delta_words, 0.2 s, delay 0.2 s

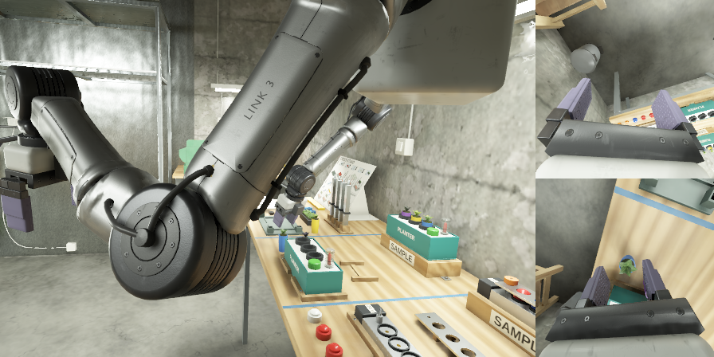R 72 349 1122, -25 92 30, 77 0 64, 52. L -324 151 495, -5 99 9, 32 -7 95, 94. Base. Camera 1345, 1 18 98, 100 -4 0

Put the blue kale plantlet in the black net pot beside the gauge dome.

R left 1 down 29 away 4 B500500500
